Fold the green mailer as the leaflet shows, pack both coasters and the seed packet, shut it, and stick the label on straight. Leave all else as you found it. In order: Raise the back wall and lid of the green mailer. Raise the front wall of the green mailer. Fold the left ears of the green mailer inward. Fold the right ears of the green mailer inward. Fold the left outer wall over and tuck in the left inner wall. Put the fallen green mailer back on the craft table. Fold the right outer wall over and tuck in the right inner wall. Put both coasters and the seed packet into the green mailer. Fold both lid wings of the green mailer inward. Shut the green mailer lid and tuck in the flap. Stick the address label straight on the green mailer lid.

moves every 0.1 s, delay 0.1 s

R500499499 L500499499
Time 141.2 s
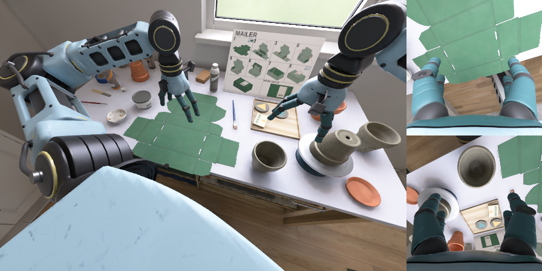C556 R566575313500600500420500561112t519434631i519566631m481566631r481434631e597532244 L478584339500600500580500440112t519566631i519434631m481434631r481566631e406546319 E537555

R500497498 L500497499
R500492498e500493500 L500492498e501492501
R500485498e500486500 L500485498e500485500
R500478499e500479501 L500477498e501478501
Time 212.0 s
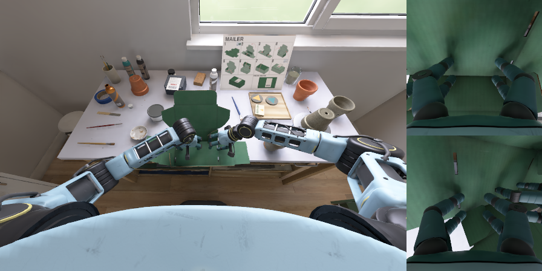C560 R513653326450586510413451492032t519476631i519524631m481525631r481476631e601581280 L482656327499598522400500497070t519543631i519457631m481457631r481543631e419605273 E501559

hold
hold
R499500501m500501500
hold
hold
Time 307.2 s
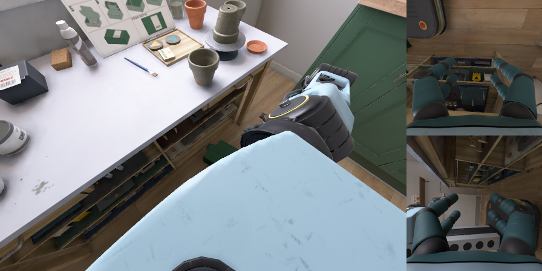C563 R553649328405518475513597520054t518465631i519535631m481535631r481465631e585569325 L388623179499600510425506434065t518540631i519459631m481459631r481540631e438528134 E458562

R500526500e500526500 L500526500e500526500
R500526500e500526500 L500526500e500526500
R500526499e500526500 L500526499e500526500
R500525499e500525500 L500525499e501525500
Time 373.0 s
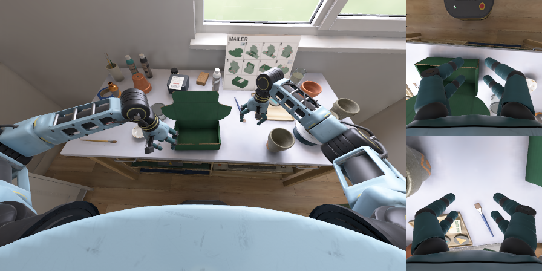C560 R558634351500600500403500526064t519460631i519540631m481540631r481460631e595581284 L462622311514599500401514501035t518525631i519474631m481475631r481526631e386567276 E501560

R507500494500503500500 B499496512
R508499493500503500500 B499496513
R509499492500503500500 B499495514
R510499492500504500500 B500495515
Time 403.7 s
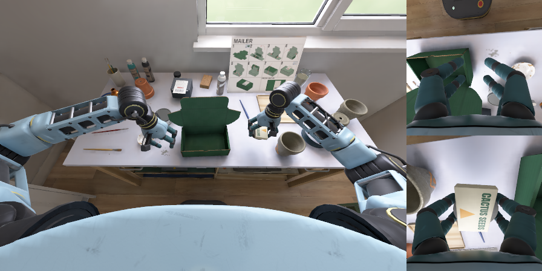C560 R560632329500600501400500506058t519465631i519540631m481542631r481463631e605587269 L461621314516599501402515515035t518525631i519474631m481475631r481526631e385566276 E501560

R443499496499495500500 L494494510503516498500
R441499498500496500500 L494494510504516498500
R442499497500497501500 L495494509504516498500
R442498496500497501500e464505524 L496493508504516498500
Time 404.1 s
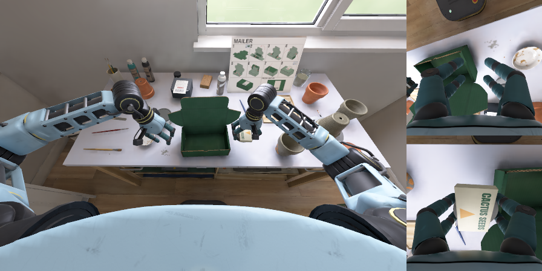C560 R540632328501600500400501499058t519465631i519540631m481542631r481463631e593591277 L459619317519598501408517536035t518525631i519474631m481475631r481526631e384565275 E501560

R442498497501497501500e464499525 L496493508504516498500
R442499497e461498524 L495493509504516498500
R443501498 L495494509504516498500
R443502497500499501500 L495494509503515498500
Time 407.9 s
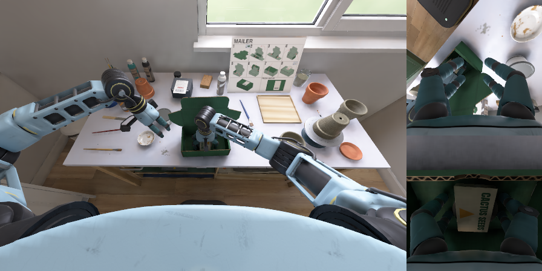C560 R502657328500600500400500496087t518447631i519550631m481551631r481449631e565597285 L456615324524597502428517567035t518525631i519474631m481475631r481526631e384563274 E501560

hold
Rr500502500
R501498499
R501488498
R501478497
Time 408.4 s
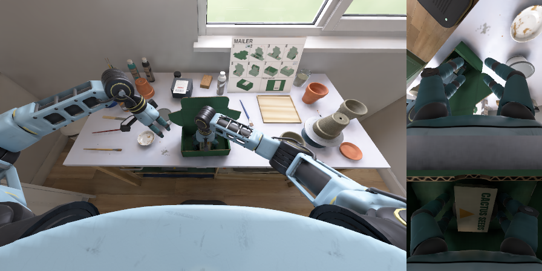C560 R502657328500600500400500496082t519450631i519549631m481550631r481450631e565597285 L456615324524597502428517567035t518525631i519474631m481475631r481526631e384563274 E501560

R501471497
R502467497t500503500i500498500m500497500r500503500 L501499499500501500500
R505459497t500504500i500494500m500495500r500506500 L500498502502505499500
R510452496500499500500t500505500i500496500m500496500r500504500 L500497506503509499500
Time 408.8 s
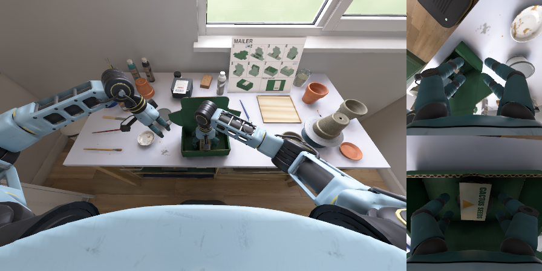C560 R502646327500600500400500496080t519452631i519548631m481548631r481452631e567595287 L456615324524597501428517568035t518525631i519474631m481475631r481526631e384563274 E501560

R522453496500493504500t500502500m500498500 L499496509504512498500
R535460495501486508500t500506500i500492500m500492500r500508500 L499496510505513498500
R547470493501480512500t500502500i500498500m500498500r500502500 L499496509505513498500
R553476493501476513500t500506500i500492500m500493500r500508500 L499496509505513498500
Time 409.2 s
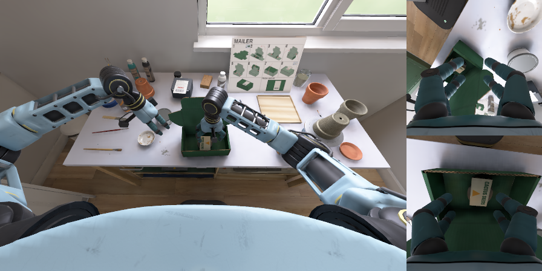C560 R510630326493600501401493485069t519457631i519542631m481543631r481458631e581592285 L456614327527596502440515578035t518525631i519474631m481475631r481526631e384563275 E501560

R556478496502473511500t500501500i500498500m500499500r500501500 L499496509505513498500
R556478500503472509500t500505500i500493500m500493500r500507500 L498496510505513498500
R554478504504471506500t500503500i500498500m500497500r500502500 L498496510505513498500
R553478506505471504500t500504500i500495500m500496500r500505500 L498496510505513498500
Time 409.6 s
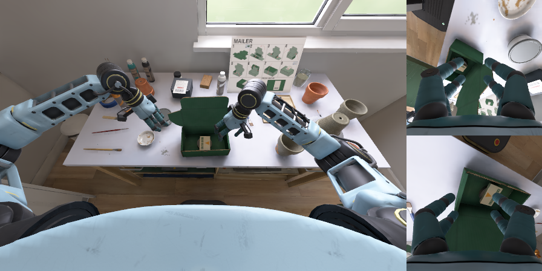C560 R529622325479598500413482454060t519461631i519537631m481539631r481462631e600586277 L455612331530595503454512588035t518525631i519474631m481475631r481526631e384563275 E501560

R548478509507471503500t500503500i500498500m500497500r500502500 L498497510505513499500
R540480512508470503500t500503500i500494499m500494499r500506499 L498497509505513499500
R526485516509470504500t500504500i500497500m500496500r500503500 L498496509505513498500
R514489520509470504500i500495500m500496500r500505500 L498496509505512498500
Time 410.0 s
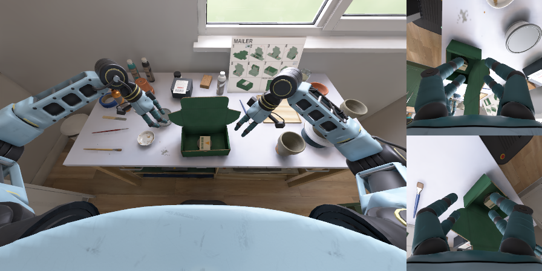C560 R545615329474597500438484424052t519465631i519533631m481534631r481466631e608579272 L454611335533594503470507595035t518525631i519474631m481475631r481526631e385563276 E501560

R506491523510471505500t500504500i500498500m500497500r500503500 L498497510505512498500
R504492524510471505500i500495500m500495500r500505500 L498497510505512498500
R503492524511471505500t500504500i500497500m500496500r500503500 L502497511504511498500
R501493524511471505500i500495499m500495499r500505499 L508497512503509499500
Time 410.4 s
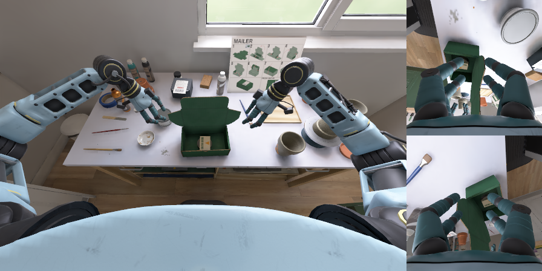C560 R548612337468595501471491405044t519469631i519529631m481530631r481470631e606578275 L453610339536593503485502599035t518525631i519474631m481475631r481526631e386564278 E501560

R490494525509477504500t500504500i500497500m500496500r500503500 L514498513
R480496525506484503500i500496499m500496499r500504499 L517499513501502500500
R481498518t500506499i500491499m500491499r500509499 L512499509
Rt500502500i500498500m500498500r500502500 L506499504
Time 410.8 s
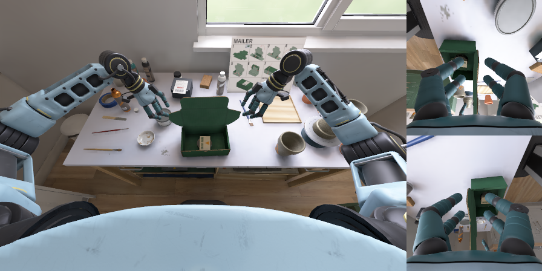C560 R544610347463593500498499400036t519473631i519525630m481525631r481475630e600578282 L458610344537593502492501600035t518525631i519474631m481475631r481526631e391565283 E501560

Rt500505499i500494499m500494499r500506499
R500499498t500499501i500504501m500504501r500496501
hold
R499501500t500504501i500497501m500497501r500503501 L500501499t500494500i500505500m500505500r500495500
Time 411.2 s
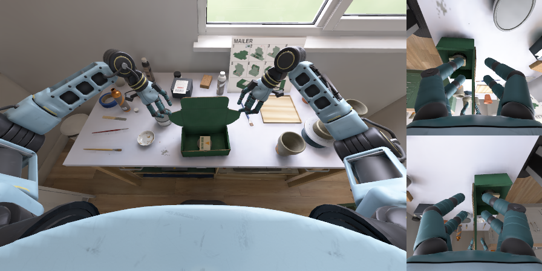C560 R542610348463593500499500400030t519476631i519522630m481522631r481478630e599578283 L459610345537593503491500600035t518525631i519474631m481475631r481526631e391565284 E501560

R496506500500499500500t500505500i500496500m500496500r500504500 L503507500
R493512499t500506500m500495500 L506512499500499500500t500494500i500505500r500495500
R491516499t500503499i500497499m500497499r500503499 L509516499t500499500i500502500r500498500
R490517499t500506498i500491498m500491498r500509498 L510517499500499500500t500496499i500506499m500506499r500494499
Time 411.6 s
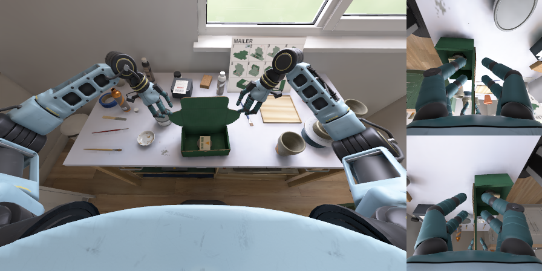C560 R541613348463593500500500400023t519481631i519520631m481520631r481480631e598579283 L460612345537593503491500600024t518519631i519479631m481479631r481521631e392566284 E501560

R490517499500499500500t500502500i500498500m500497500r500502500 L511518499t500499500i500503500m500502500r500497500
R490517499t500504499i500495499m500494498r500505499 L509517499501499500500t500496499i500505499m500505499r500495499
R493511499t500503501i500498501m500497501r500502501 L506511499t500496500i500503500m500503500r500497500e503500503
Rt500504501 Lt500495500i500504500m500504500r500496500e502500502
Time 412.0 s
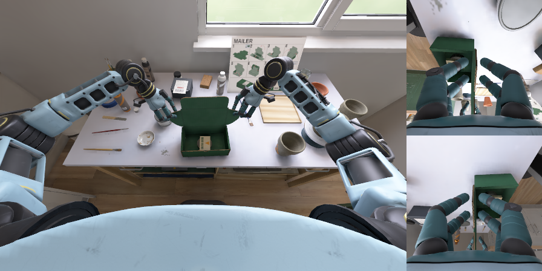C560 R537619348463593499501499400014t519485630i519515630m481514630r481485630e596582283 L464619345537593503490500599017t518516631i519483630m481483630r481517631e394568285 E501560

R499500499501500500500t500503501i500498501r500502501 L501500499i500503501m500503501
R500500499t500505500i500497501m500496501r500503501 Lt500496501i500503501m500503501r500496501
Rt500506499i500496500m500496500r500504500 Lt500495500i500504500m500504500r500496500
Rt500505500i500496500m500495500r500505500 Lt500495500i500505500m500505500r500496500
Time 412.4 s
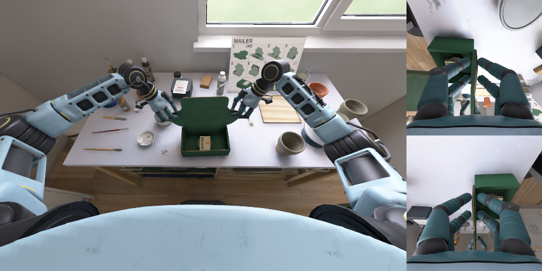C560 R537620348463593500501500400006t519490631i519512631m481511631r481488631e596582283 L464620345537593504490500599009t518512631i519487631m481487631r481513631e394568285 E501560

Rt500505500i500495500m500495500r500505500 Lt500494500i500505500m500505500r500495500
Rt500499500i500496500m500499500r500505500 Lt500499500i500505500m500505500r500495500
Ri500501500r500505500 Li500505500m500505500r500495500
Rt500506497i500493497m500491496r500506497 Lt500497499i500503499m500502499r500498499
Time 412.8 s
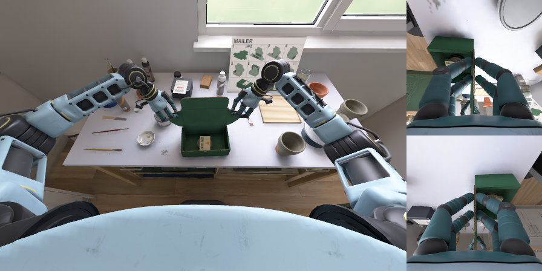C560 R537620348463593500501500400001t519492632i519509632m481509632r481492631e596582283 L464620345537593504490500599001t518508632i519491632m481491631r481508631e394568285 E501560

Rt500512495i500486493m500484492r500512493 Lt500491496i500508496m500509496r500492496
Rt500514494i500480490m500479489r500518490 Lt500486494i500515492m500516492r500485492
Rr500517490 Lt500485492i500519489m500519489r500482490
Lt500486493
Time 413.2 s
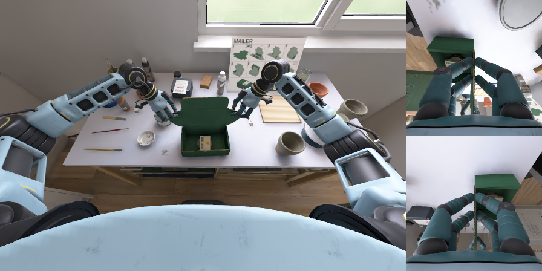C560 R537620348463593500501500400000t519494630i519508631m481508631r481494630e596582283 L465620345537593504490500599000t518506631i519492631m481492631r481507630e394568285 E501560

Li500518490m500518490
Lt500487494
hold
R501499498500502500500 L500499498500498500500
R500499494500511500500 L501499494500489501500
R499499490500521499500 L502499490499478501500
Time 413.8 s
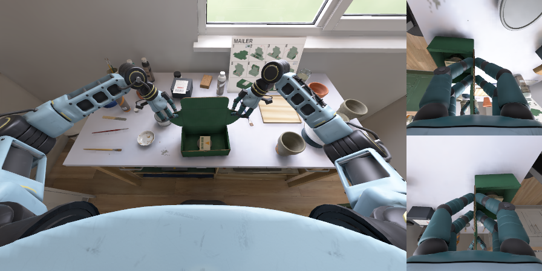C560 R537620348463593501496500400000t519494630i519508631m481508631r481494630e596582282 L465620344536593505486500599000t518506631i519493631m481493631r481506630e393568284 E501560

R498499487500528499500 L503499487499471502500
R497499487500531498500 L504499487499469502500
R495499487499532498500 L506499488499469502500
R494499488499532498500 L507499489499469501500
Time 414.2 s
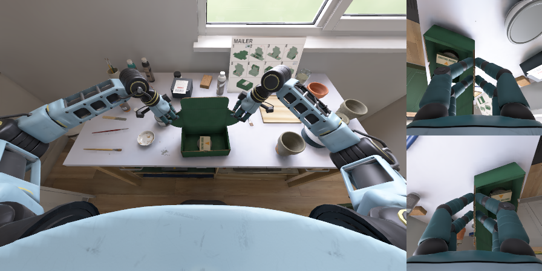C560 R536620344469594514460501408000t519494631i519508631m481508631r481494630e600584278 L466620341529594517451500587000t518506631i519493631m481493631r481506630e391568282 E501560

R493499488499532499500 L508499490498469501500
R492499489499532499500 L509500490498469501500
R491499490498532499500 L510500491498469501500
R490500491498532499500 L511500491498469501500e513502512
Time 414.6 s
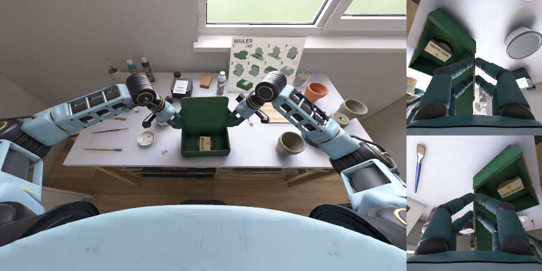C560 R534620341478595524427501431000t519494631i519508631m481507631r481494630e600586276 L468620338520595525421500561000t518506631i519493631m481493631r481506630e393570283 E501560

R489500492498531499500 L512500493498469501500e516503514
R488500493498531499500 L512500494497469501500
R488500494498532499500 L513500495497469501500
R487500495498532499500i500482490r500516492 L513500496497469501500
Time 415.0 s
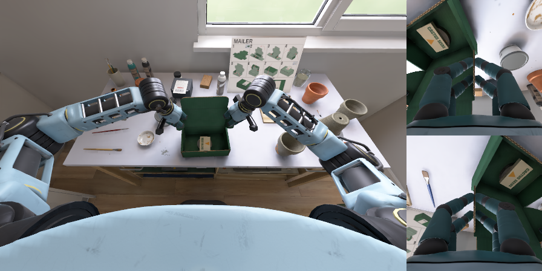C560 R530620338490595528406500465000t519494631i519508631m481507631r481494630e594589279 L472620336508595529404500526000t518506631i519493631m481493630r481507630e399571288 E501560

R487500497497532500500 L513500497497469501500
R487500498497531500500 L513500498497470500500
R487500499498527500500 L513500499498474500500
R487500499498521500500 L513500501498479500500e526519506
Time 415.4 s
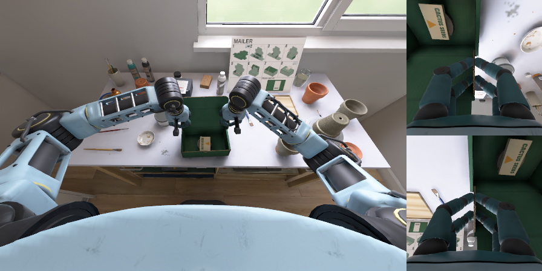C560 R526619338501596528400500503000t519494631i519508631m481507631r481493630e585592282 L476619336497596527401500489000t518506631i519493631m481493630r481507630e407574293 E501560

R488500500498516500500 L513500502498485500500e529529501
R488501501498512500500t500513493m500483491 L513501503498488500500i500519490m500516492e530534496
R488501503499511500500 L513501504499490499500e530531495
R488501503499509500500m500486493 L512501503499491499500m500513494e528526495
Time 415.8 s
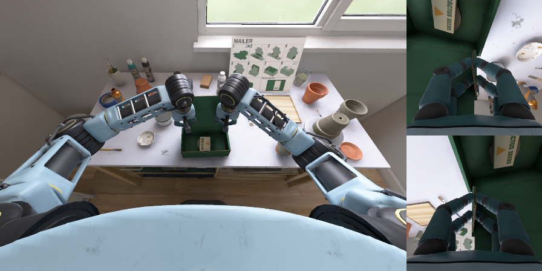C560 R522619339506596526402500522000t519495630i519508631m481504630r481490631e579593285 L480619337492596525404500471000t518505631i519492631m481496629r481510631e417584292 E501560

R490501502 L509502502e520517496
R494501500 L506502500i500520489m500510495
R500501497499493501500t500512494m500489494r500521490 L501502497499507500500
R505501495500487501500 L496502494500513500500
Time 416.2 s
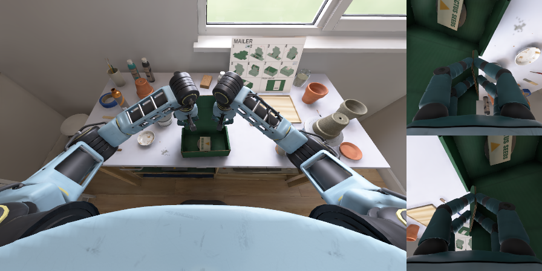C560 R521619340508596526404501526000t519495630i519508631m481503630r481489631e577593286 L480619338491596525406500466000t518505631i519492631m481497629r481511631e421588291 E501560

R509501494500483501500 L492502492500517500500
R511501494500482500500t500509496i500485493m500492496r500516494 L490502492500519500500t500491496i500515492m500507496r500483493
R513501496500478500500t500503499i500495498m500496499r500505499 L488501495500522500500t500497499i500505498m500504499r500495499
R514501499500474500500t500499500i500501500m500499500r500497501 L487501497500525500500t500501500i500499500m500501499r500503500
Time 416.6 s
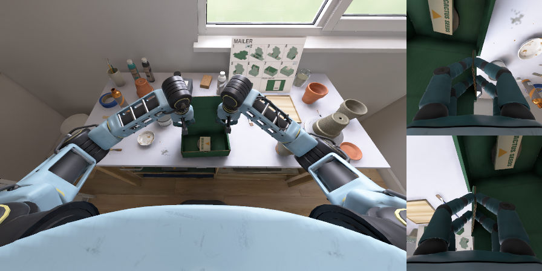C560 R525619338502596528400500505000t519494631i519509631m481505631r481491631e584592283 L477619336496596528401500487000t518506631i519492631m481494630r481509630e413587288 E501560

R515501500500472500500t500497500i500503500m500501499r500494500 L486501499500528500500t500503500i500497500m500499499r500506501
R515500500501474500500t500501499i500501500m500498499r500497500 L485500499500527500500t500499499i500499500m500503499r500503500
R513492498501482500500t500500499i500502500m500499499r500497500 L488493497500519500500t500501499i500498500m500501499r500504500
R510483495500491500500t500491500i500509500m500508499r500491500 L491484494t500509500i500491500m500492500r500509500
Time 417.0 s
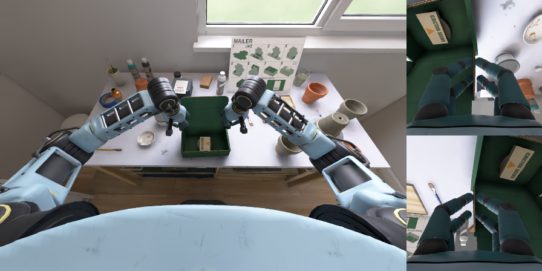C560 R529619338493596529403500474003t519492631i519510631m481509632r481487631e593590279 L472619336505596528402500519003t518509631i519490631m481491631r481513631e404585285 E501560

R508476493t500481500i500514500m500518499r500486500 L493477491t500519499i500485500m500482499r500515500
R507475491t500480499i500513500m500519498r500490500 L494474490t500520499m500480499r500510500
R507477488500502500500t500490500m500512500 L494476488500498500500t500510500m500488500
R508479486500503500500t500499500m500504500e509489501 L493479486500497500500t500501500m500496500
